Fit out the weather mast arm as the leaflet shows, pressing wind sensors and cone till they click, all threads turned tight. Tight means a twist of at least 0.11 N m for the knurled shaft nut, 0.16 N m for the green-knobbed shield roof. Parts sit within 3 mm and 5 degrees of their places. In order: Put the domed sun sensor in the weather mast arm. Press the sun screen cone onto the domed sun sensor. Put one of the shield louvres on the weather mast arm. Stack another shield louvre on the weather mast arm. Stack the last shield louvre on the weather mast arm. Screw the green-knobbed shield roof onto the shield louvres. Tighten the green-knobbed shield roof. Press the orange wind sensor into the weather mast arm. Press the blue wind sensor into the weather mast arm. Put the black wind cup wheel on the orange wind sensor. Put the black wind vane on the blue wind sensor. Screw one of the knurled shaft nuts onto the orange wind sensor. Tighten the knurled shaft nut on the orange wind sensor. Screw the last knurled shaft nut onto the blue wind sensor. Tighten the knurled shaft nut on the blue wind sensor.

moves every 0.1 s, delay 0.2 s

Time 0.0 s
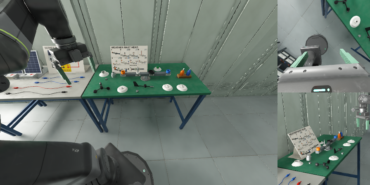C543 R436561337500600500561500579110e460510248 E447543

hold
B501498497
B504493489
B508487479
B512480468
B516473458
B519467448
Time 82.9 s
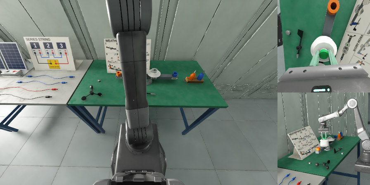C550 R497611411500600500493500600029e495513327 E500550

R500499499500560500500
R500499499500560500500
R500499499500560500500
R500499499500560500500
R500499499499560500500
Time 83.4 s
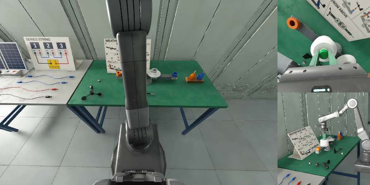C550 R497612411500600500586500551029e495513327 E500550

R500499499499560500500
R500499499500560500500
R500499499500560500500
R500499499500560500500
R500499499500560500500
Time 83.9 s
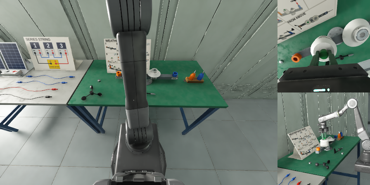C550 R497612411500600500578500437029e495513327 E500550

R500499499500560500500
R499499499500559500500
R499500499500557500500
R499500499499553500500
R499499499499543500500
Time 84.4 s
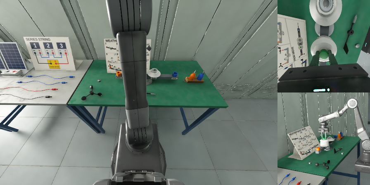C550 R497612411500600501491501400029e495513327 E500550

R499499499500533500500
R499499499500519500500
R500499499500507500500
hold
hold
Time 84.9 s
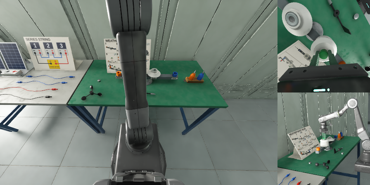C550 R497612411500600500435500424029e495513327 E500550

R499499499500500500514
hold
hold
hold
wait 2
R501500499500493500500
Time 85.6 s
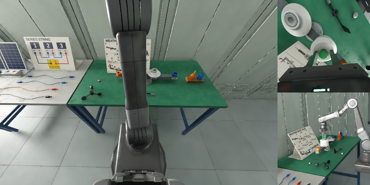C550 R497612411500600500435500424043e495513327 E500550

R501500499500476500500
R500500499500459500500
R500499499500448500500
R500499499500443500500
R500499499500441500500
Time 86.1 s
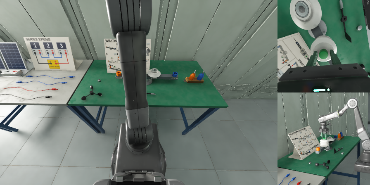C550 R497612411500600500483500402043e495513327 E500550

R500499499500440500500
R500500499500440500500
R500500499500440500500
R500499499500440500500
R501499500500440500500
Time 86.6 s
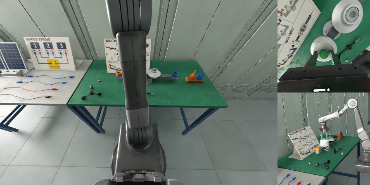C550 R497612411500600500580500440043e495513327 E500550

R501499500500440500500
R500500499500440500500
R500499499500440500500
R500499499500440500500
R500499499500440500500
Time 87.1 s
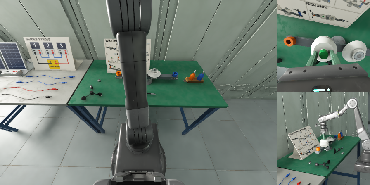C550 R497612411500600500584500554043e495513327 E500550

R500500499500440500500
R500500499500440500500
R500499499500440500500
R500499499501440500500
R500499499501441500500
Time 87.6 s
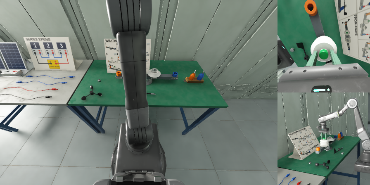C550 R497612411500600500500500600043e495514327 E500550

R501499499500445500500
R501499499500452500500
R500500499500462500500
R500500499500474500500
R500500499500487500500
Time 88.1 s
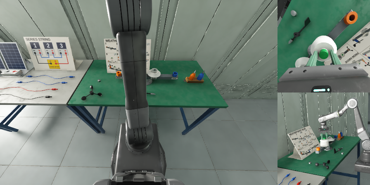C550 R497612411500600500420500560043e495513327 E500550

hold
R500499499
hold
R500499499500500500460
R500499499500500500460
R500499499500500500460
R500499499500500500460
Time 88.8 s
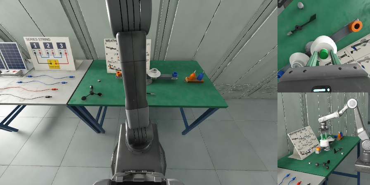C550 R497612411500600500413500550043e495513327 E500550

hold
hold
R500500500500507500500
R500500500500524500500
R500500500500541500500
R500500500500552500500
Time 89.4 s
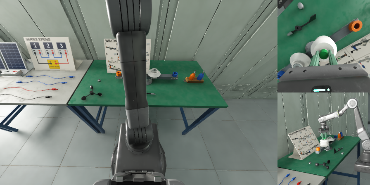C550 R497612411500600500422500563029e495514327 E500550

R500500499500558500500
R500500499500560500500
R500500499500560500500
R500500499500560500500
R500500499500560500500
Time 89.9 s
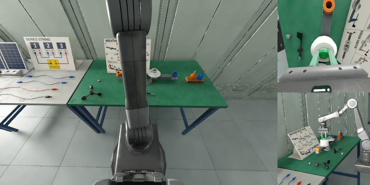C550 R497612411500600500503500600029e495513327 E500550

R500500499500559500500
R500500499500559500500
R500500499500560500500
R500500499500560500500
R500500499499560500500
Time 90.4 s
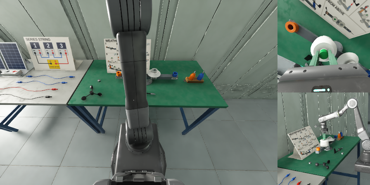C550 R497612411500600500591500542029e495513327 E500550

R500500499499560500500
R500500499500560500500
R500500499500560499500
R500500499500560500500
R499500499500560500500
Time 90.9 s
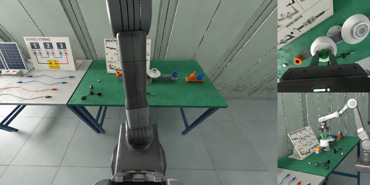C550 R497612411500600500578500438029e495513327 E500550

R499500499499560500500
R499500499499558500500
R499500499500555500500
R499500499500549500500
R499500499500539500500
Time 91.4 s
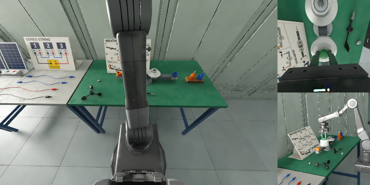C550 R497612411500600500472501404029e495513327 E500550

R499500499500526500500
R499500499500513500500
hold
hold
R499500499500499500514
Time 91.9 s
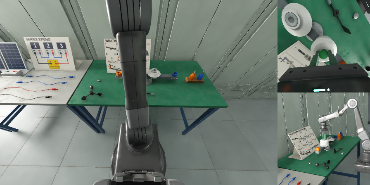C550 R497612411500600500435501424029e495513327 E500550

hold
hold
hold
hold
hold
R501499500500499500500
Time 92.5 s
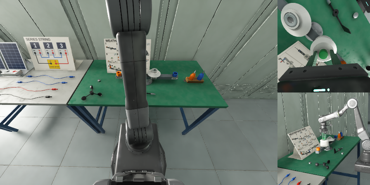C550 R497612411500600500436500424043e495513327 E500550

R501499500500485500500
R500499499500467501500
R500499499500453501500
R500499499500445500500
R500500499500441500500
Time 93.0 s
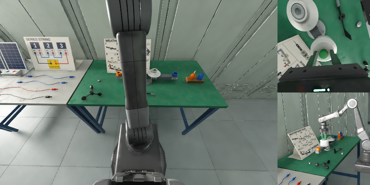C550 R497612411500600500472500404043e495513327 E500550

R500500499500440500500
R501499499500440500500
R500499499500440500500
R500499499500440500500
R500499499500439500500
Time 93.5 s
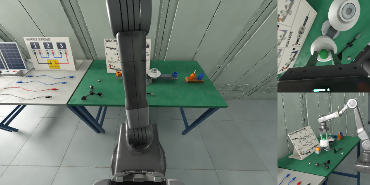C550 R497612411500600500580500440043e495514327 E500550

R500499499500440501500
R500500499500440501500
R501500499500440500500
R500499499501440500500
R500499499501440500500
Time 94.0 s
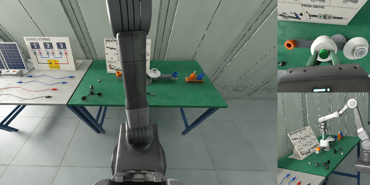C550 R497612411500600500594500535043e495514327 E500550

R500499499500440500500
R500500499500440500500
R500500499500440500500
R501499499500440500500
R500499499500440500500
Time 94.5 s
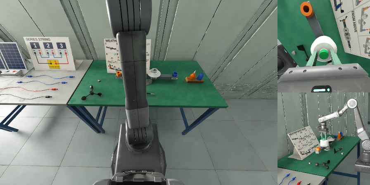C550 R497612411500600500510500599043e495514327 E500550

R500499499501443500500
R500500499501447500500
R500499499500457500500
R500499500500467500500
R500499500500481500500
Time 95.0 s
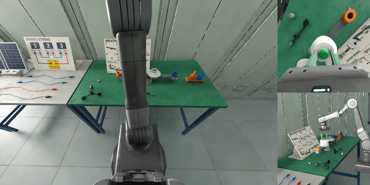C550 R497612411500600500423500564043e495513327 E500550

R501500499500493500500
hold
hold
R500499499500500500460
R500499499500500500460
R500499499500500500460
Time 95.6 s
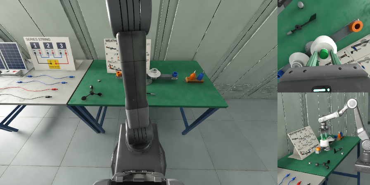C550 R497612411500600500413500549043e495514327 E500550

R500499499500500500463
R500499499500501500500
R500499499500515500500
R500500499500533500500
R500500499500548500500
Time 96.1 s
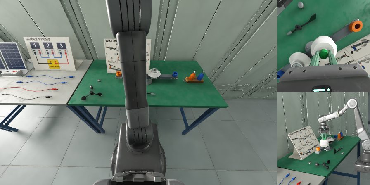C550 R497612411500600500417500556029e495514327 E500550

R500500499500555500500
R500500499500559500500
R500500499500560500500
R500500499500560500500
R500500499500560500500
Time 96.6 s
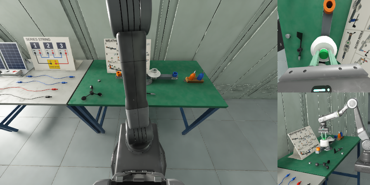C550 R497612411500600500513500599029e495514327 E500550

R500500499500560500500
R500500499500560500500
R500500499500560500500
R500500499500560500500
R500500499500559500500
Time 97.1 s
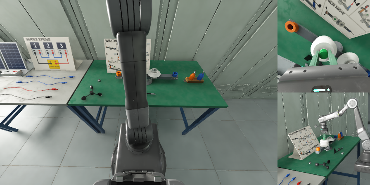C550 R497612411500600500591500542029e495513327 E500550

R500500499499559500500
R500500499499560500500
R500500499500560500500
R500500499500560500500
R500500499500560500500
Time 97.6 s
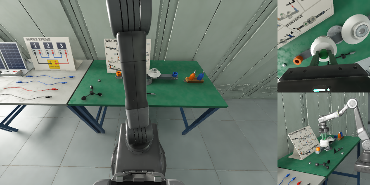C550 R497612411500600500572501430029e495513327 E500550

R500500499500560500500
R500500499499560500500
R500500499499557500500
R500500499499553500500
R500500499500545500500
